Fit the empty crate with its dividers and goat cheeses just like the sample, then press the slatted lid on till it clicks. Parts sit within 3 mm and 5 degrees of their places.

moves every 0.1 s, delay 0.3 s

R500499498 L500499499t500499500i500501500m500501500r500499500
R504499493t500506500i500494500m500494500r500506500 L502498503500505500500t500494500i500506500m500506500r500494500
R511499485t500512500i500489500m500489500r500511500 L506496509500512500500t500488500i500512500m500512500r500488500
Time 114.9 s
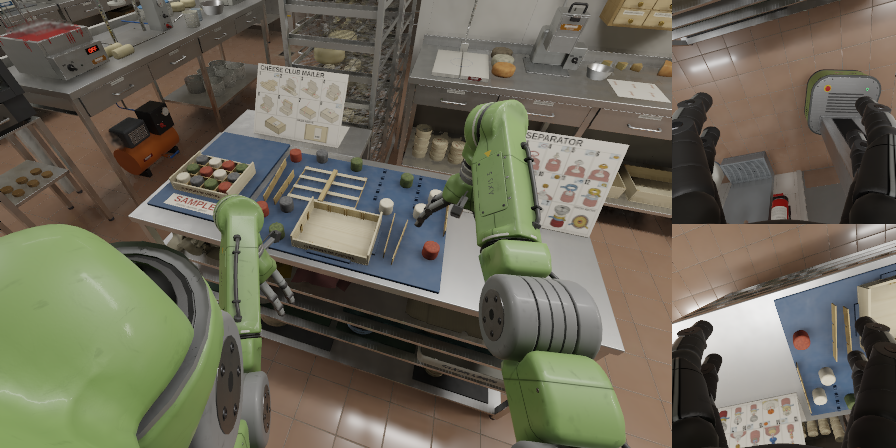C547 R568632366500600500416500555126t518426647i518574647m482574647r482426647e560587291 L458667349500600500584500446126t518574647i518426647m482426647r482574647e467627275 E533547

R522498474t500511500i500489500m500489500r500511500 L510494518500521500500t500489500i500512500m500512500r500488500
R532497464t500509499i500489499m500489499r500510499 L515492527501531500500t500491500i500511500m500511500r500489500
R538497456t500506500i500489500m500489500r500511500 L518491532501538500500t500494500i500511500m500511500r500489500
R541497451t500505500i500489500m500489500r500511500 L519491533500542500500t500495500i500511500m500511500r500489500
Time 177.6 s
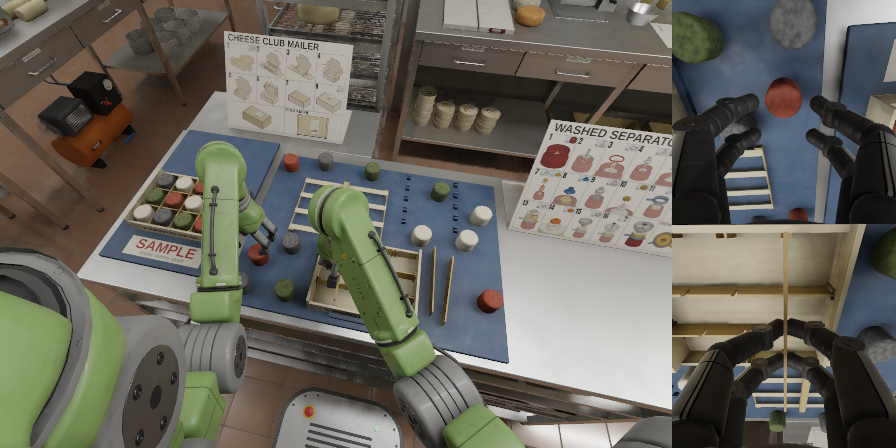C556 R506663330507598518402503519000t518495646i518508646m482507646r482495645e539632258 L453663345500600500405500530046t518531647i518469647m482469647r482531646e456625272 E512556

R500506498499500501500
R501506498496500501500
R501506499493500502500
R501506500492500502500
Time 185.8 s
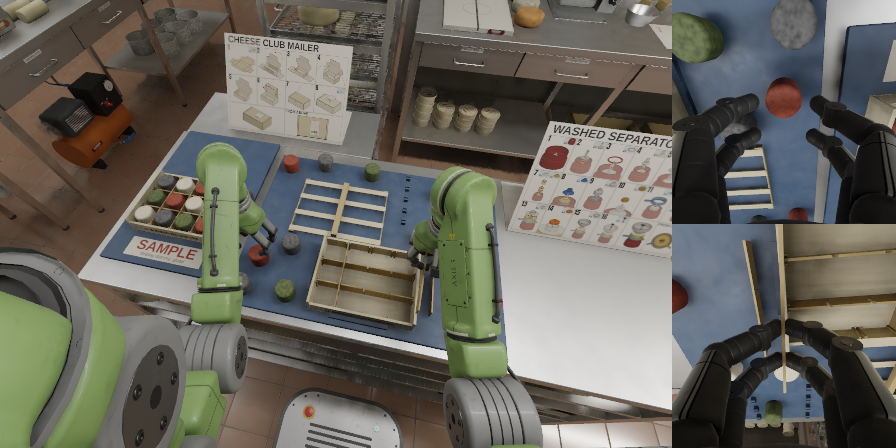C556 R548659331504599512403501524000t518494645i518506646m482506646r482493646e552626253 L453664345500600500405500530046t518531647i518469647m482469647r482531646e456626272 E512556

R490504499
R497500499
hold
hold
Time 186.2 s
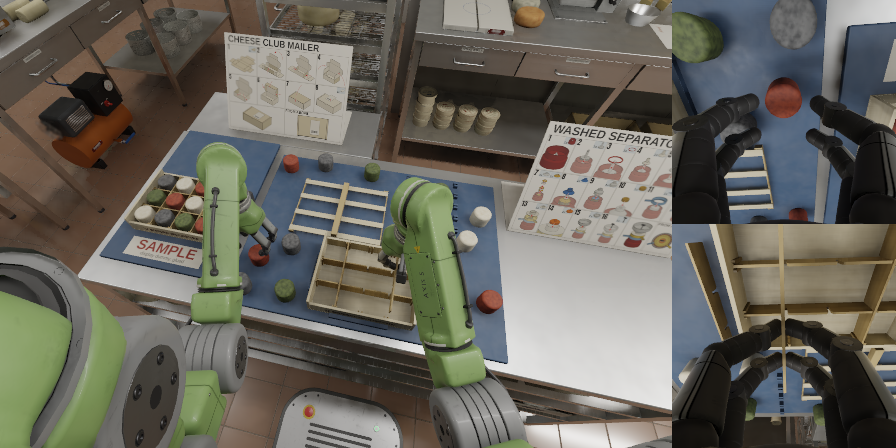C556 R537661332503599516402500521000t518494645i518506646m482506646r482493646e550629252 L453664345500600500405500530046t518531647i518469647m482469647r482531646e456626272 E512556

R501504498503500499500
R501508497505500499500
R500509496
R500509497
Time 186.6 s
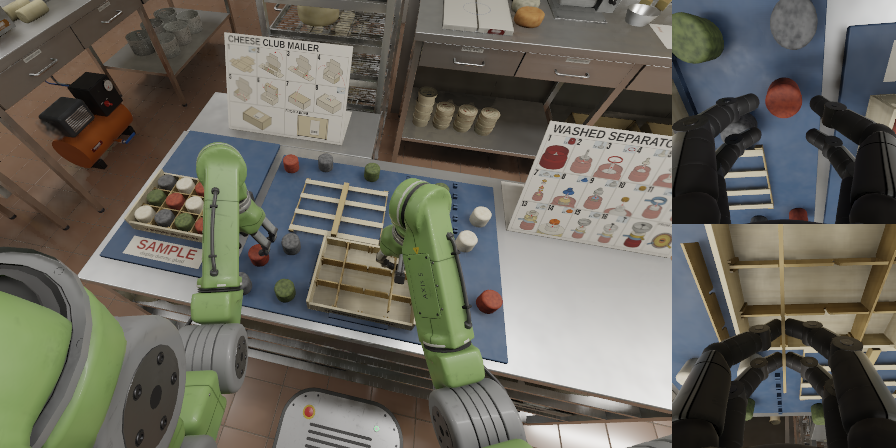C556 R537661332504598518402500521000t518494645i518506646m482506646r482493646e550630251 L453664345500600500405500530046t518531647i518469647m482469647r482531646e456626272 E512556

R500508498
R500507498499500500500
R500507499496500500500
R501508500493500501500
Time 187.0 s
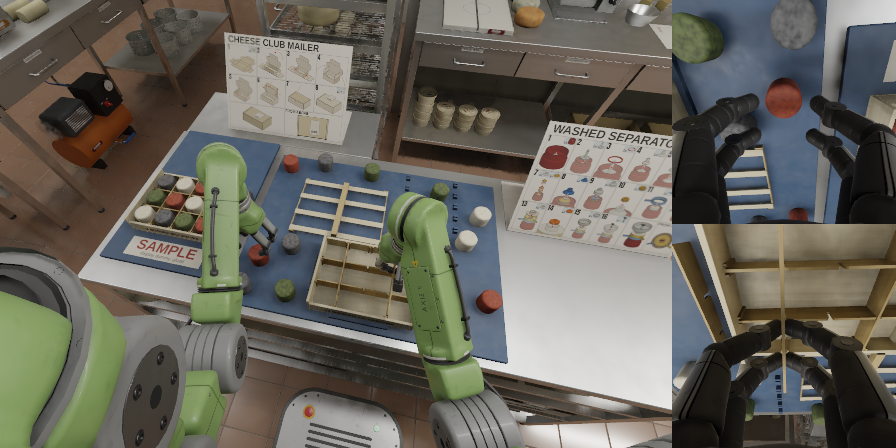C556 R537665331504598520402500521000t518494645i518506646m482506646r482493646e550633249 L453664345500600500405500530046t518531647i518469647m482469647r482531646e456626272 E512556

R501508501492500502500
R501509501492500502500
R500507501493500502500
R500506500494500502500
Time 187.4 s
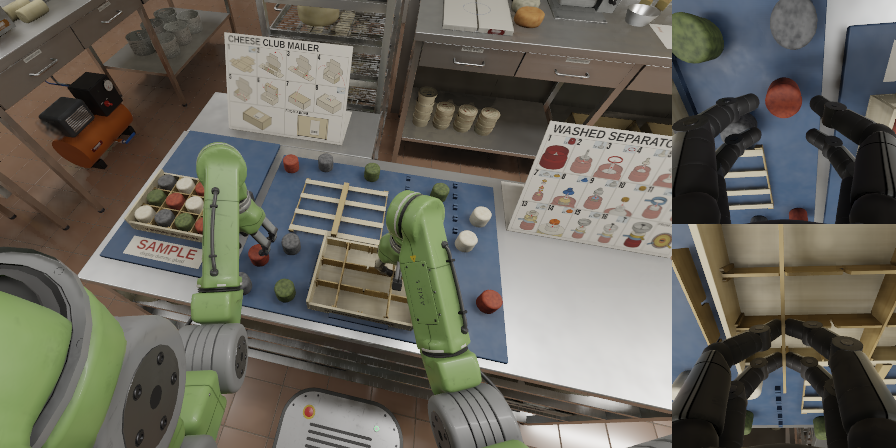C556 R537669331503599512402500521000t518494645i518506646m482506646r482493646e550632252 L453664345500600500405500530046t518531647i518469647m482469647r482531646e456626272 E512556

R501505499496500501500
R501505499497500501500
R500505500
R500506500499500500500
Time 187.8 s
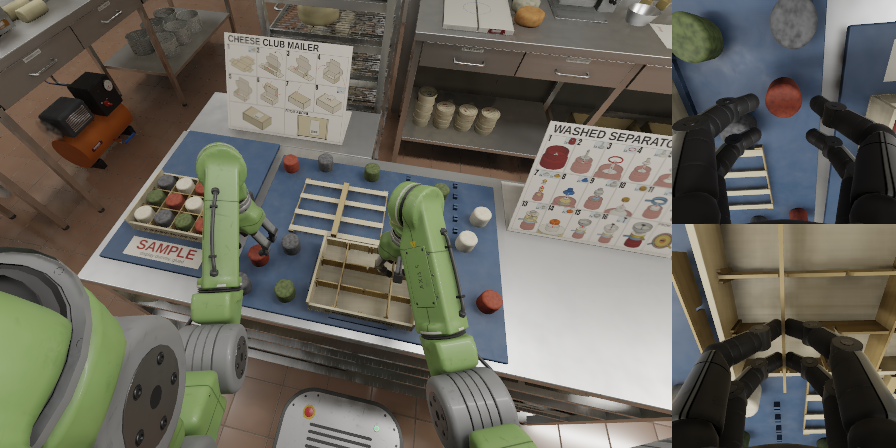C556 R537672332500600503402500521000t518494645i518506646m482506646r482493646e550630257 L453664345500600500405500530046t518531647i518469647m482469647r482531646e456626272 E512556

R501506500
R501507500
R500508500
R500508499
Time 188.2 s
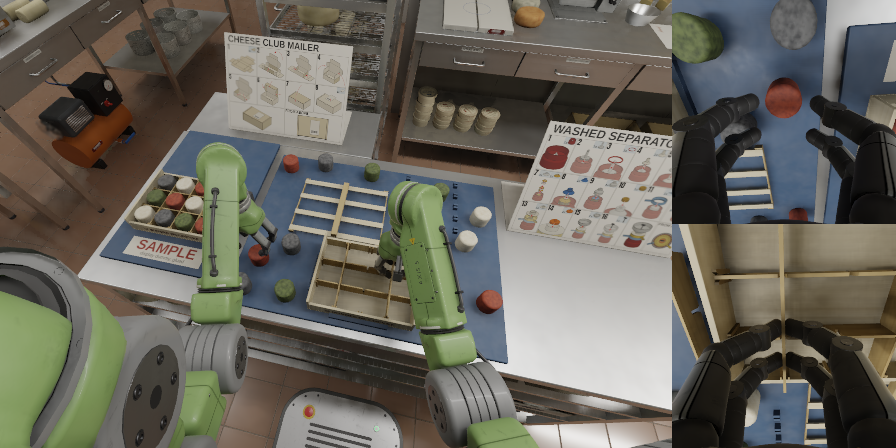C556 R537675332500600500402500521000t518494645i518506646m482506646r482493646e550630258 L453664345500600500405500530046t518531647i518469647m482469647r482531646e456626272 E512556

R500507499
R501506499
hold
hold
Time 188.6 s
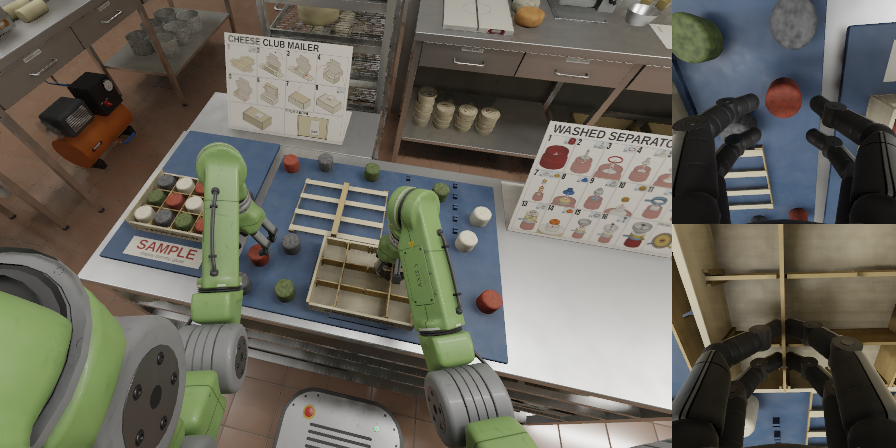C556 R537678332500600500402500521000t518494645i518506646m482506646r482493646e550632258 L453664345500600500405500530046t518531647i518469647m482469647r482531646e456626272 E512556

Rt500516491i500475485m500474485r500526485
Rt500506497i500491496m500491496r500509496
Rt500499500i500501500m500501500r500499500
Rt500499500i500501500m500501500r500499500
R500501499t500499500i500501500m500501500r500499500
Rt500498500i500502500m500502500r500498500
Rt500495500i500506500m500506500r500494500
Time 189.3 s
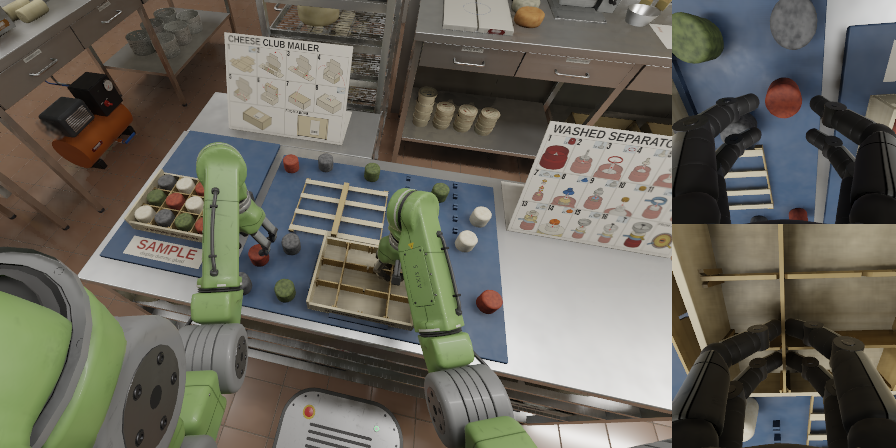C556 R537679333500600500402500521001t518492646i518508646m482508647r482491647e550632258 L453664345500600500405500530046t518531647i518469647m482469647r482531646e456626272 E512556

Rt500494501i500506500m500506500
Rt500496501
hold
R501498499
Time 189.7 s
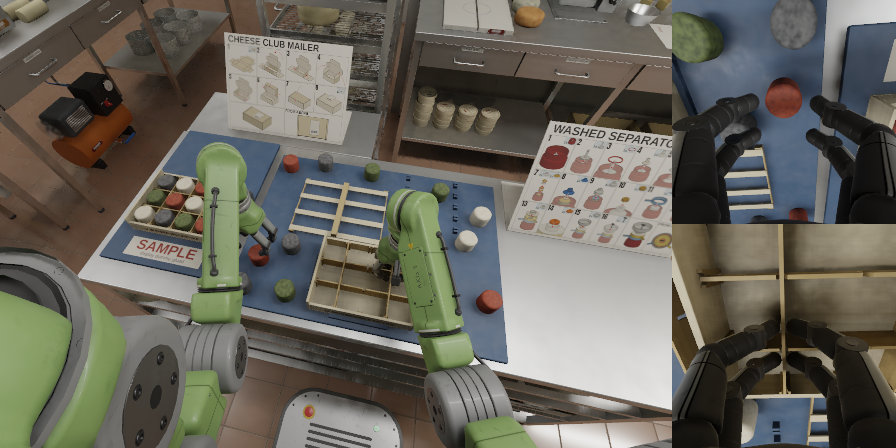C556 R537679332500600500402500521010t518487646i518513646m482513647r482487647e550633258 L453664345500600500405500530046t518531647i518469647m482469647r482531646e456626272 E512556

R501491499
R501481499t500499500i500501500m500501500r500499500
R503470497500500502500
R510465494500500504500t500499500m500501500
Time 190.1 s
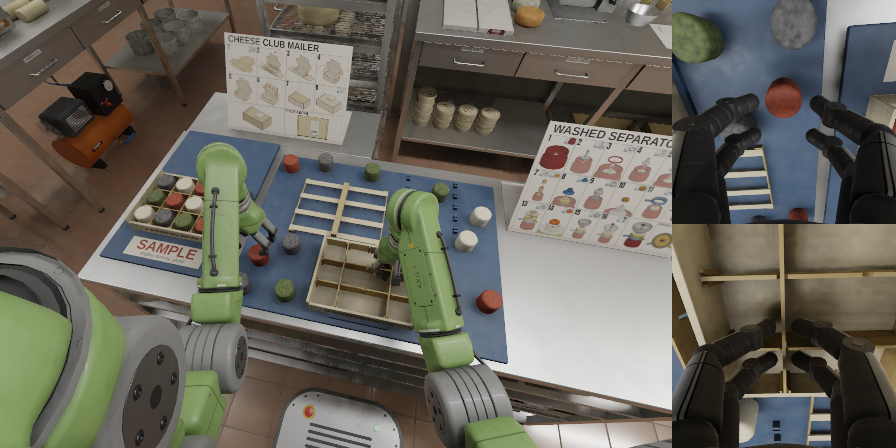C556 R537678333500600501402500521013t518485647i518515646m482515647r482485647e550632258 L453664345500600500405500530046t518531647i518469647m482469647r482531646e456626272 E512556

R527472486501500509500
R542483480503500514500
R546494478503500516500
R542502480503500514500
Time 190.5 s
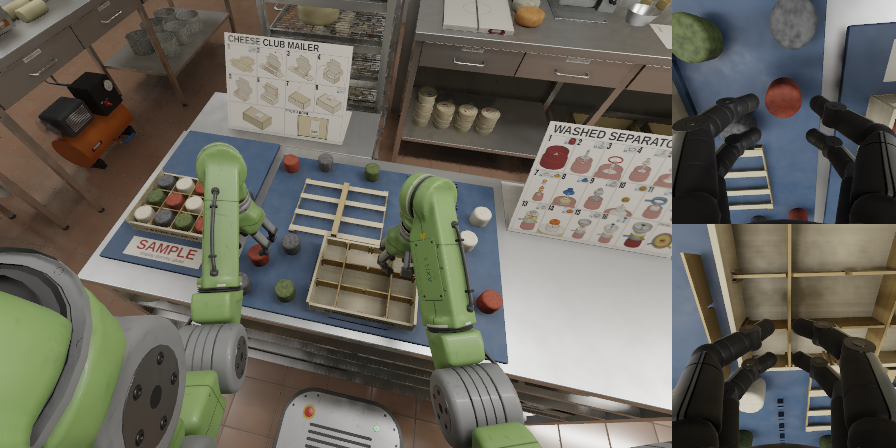C556 R543665330493600502402493521015t518484647i518516647m482516647r482484647e552627255 L453664345500600500405500530046t518531647i518469647m482469647r482531646e456626272 E512556

R530506485502500511500
R519506490501500507500
R509504494
hold
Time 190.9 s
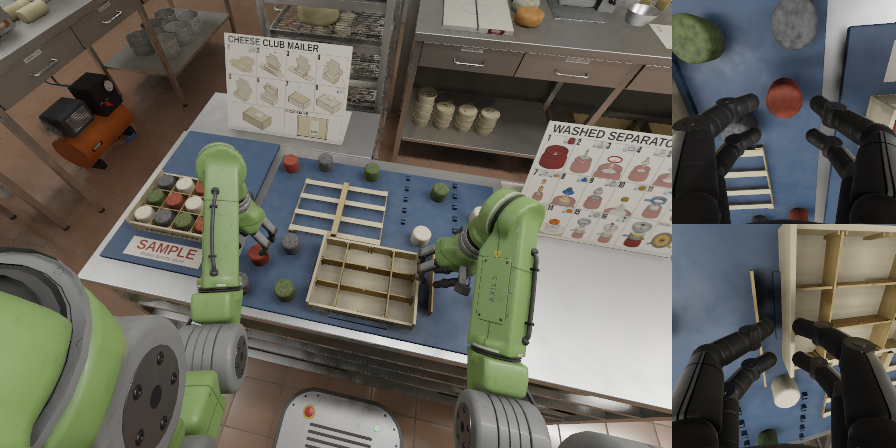C556 R559665323472596507406471520015t518484647i518516647m482516647r482484647e557629248 L452664345500600500405500530046t518531647i518469647m482469647r482531646e456626272 E512556

hold
hold
R500505499
R500511500
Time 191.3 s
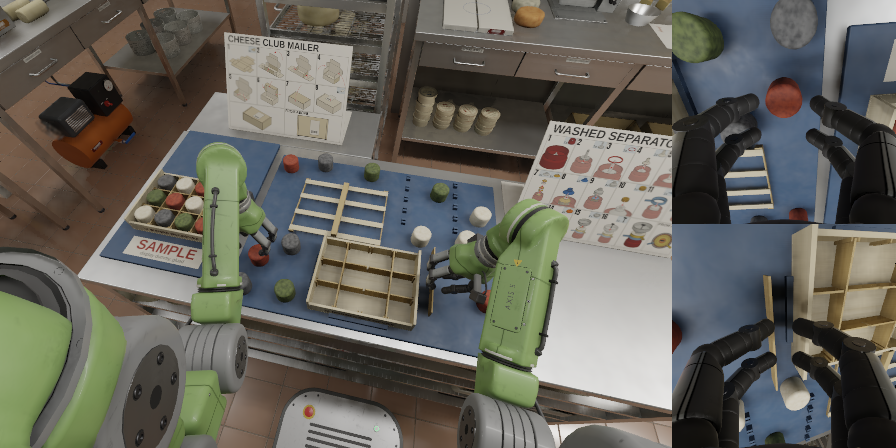C556 R561666321470595507407469520015t518484647i518516647m482516647r482484647e558629247 L453664345500600500405500530046t518531647i518469647m482469647r482531646e456626272 E512556

R500518500
R500522499e499507497 Le500501501
R500522499
R500520499
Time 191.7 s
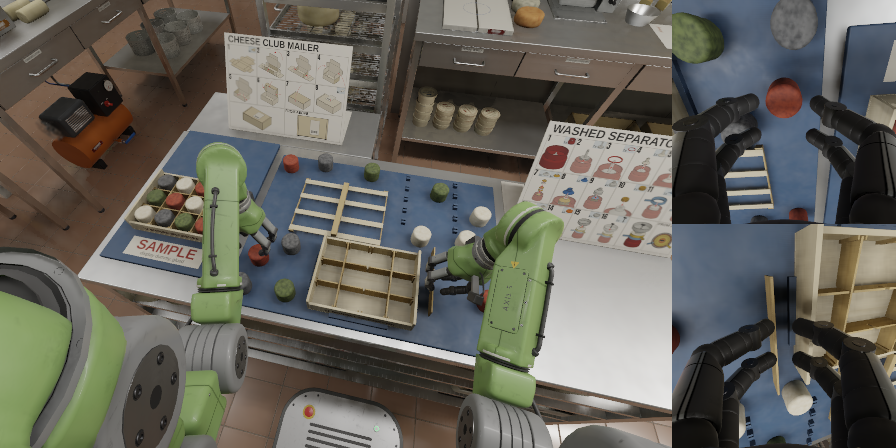C556 R561670321470595506407469520015t518484647i518516647m482516647r482484647e558632246 L452664345500600500405500530046t518531647i518469647m482469647r482531646e456626272 E512556

R500515499
R500510499t500503500i500497500m500497500r500503500
R500505499t500505500i500495500m500495500r500506500
Rt500505500m500495500
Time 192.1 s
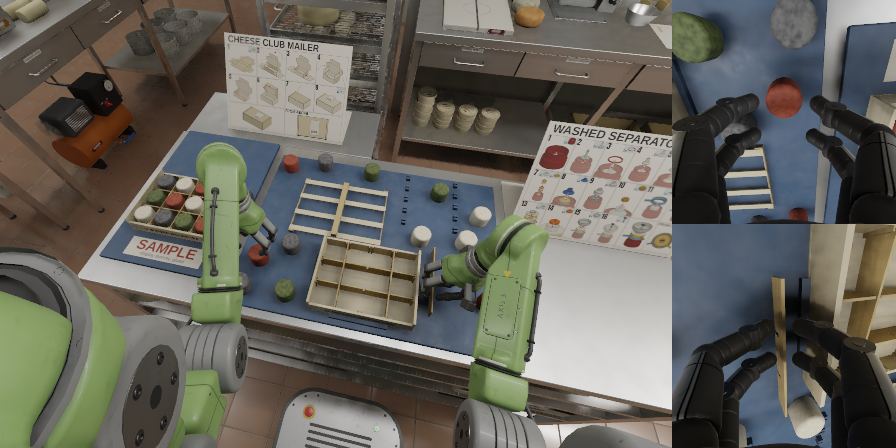C556 R561679321470595506407469520015t518484647i518516647m482516647r482484647e557634245 L453664345500600500405500530046t518531647i518469647m482469647r482531646e456626272 E512556

Rt500505500i500495500m500495500r500506500
Rt500505500i500495500m500495500r500506500
Rt500505500i500495500m500495500r500506500
R500498499t500505500i500495500m500494500
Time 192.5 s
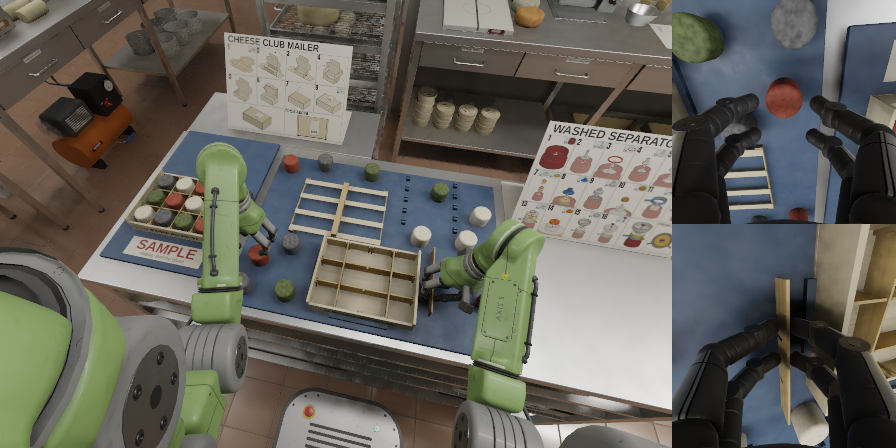C556 R561680321470595507407469520005t518490647i518511647m482511647r482490647e557635245 L453664345500600500405500530046t518531647i518469647m482469647r482531646e456626272 E512556

R500490499t500505497i500492496m500491496r500509496
R499479499t500514492i500479488m500479488r500522487
R498464499t500522486i500468479m500468479r500533478
R493456499499500500500t500523485i500468478m500467477r500534476
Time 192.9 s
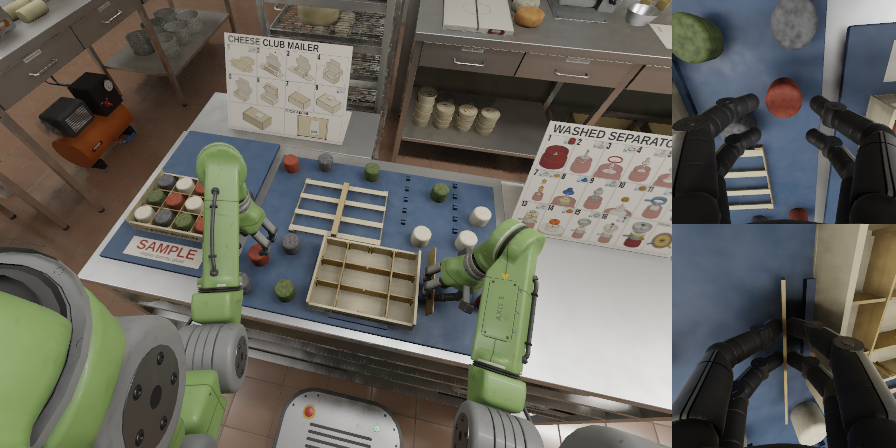C556 R561679321470595507407469520000t518493647i518508647m482508648r482493648e557634245 L452664345500600500405500530046t518531647i518469647m482469647r482531646e456626272 E512556

R474461500496499496500t500523486i500468479r500533477
R453473501492499491500
R440485501491499489500t500522487
R438493501491499489500
